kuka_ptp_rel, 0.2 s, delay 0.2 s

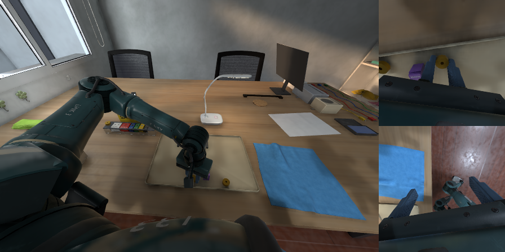R joints 133 85 -111 116 -77 107 -94, 340 -402 976, 0 1 -100, -81 -59 -1, 110. L joints 91 38 -110 125 -100 75 88, 332 119 770, 0 2 -100, 2 100 2, 26. Torso joints 290. Base. Head 24 40. Camera 107 34 1228, 70 31 -64, 41 -91 0

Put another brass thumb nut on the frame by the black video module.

R: PTP_REL {A1 -1.40, A2 -1.84, A3 -0.06, A4 2.43, A5 0.88, A6 -2.45, A7 2.62}
R: GRIP(70.0)
L: PTP_REL {A1 1.84, A2 0.58, A3 1.66, A4 0.95, A5 2.67, A6 1.51, A7 0.17}
L: GRIP(0.4)
